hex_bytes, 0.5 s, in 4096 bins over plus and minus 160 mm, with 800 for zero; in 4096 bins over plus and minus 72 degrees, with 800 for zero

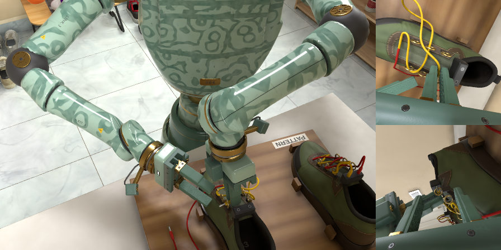R 41 709 434, 80 9 -59, -4 99 10, 52. L 96 702 423, 14 97 -21, 41 -25 -87, 6. Base. Camera 862, 0 75 66, 100 -1 0

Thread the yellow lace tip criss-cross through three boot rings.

8008008008008008008637DA8078027F97F5821FFC800800800
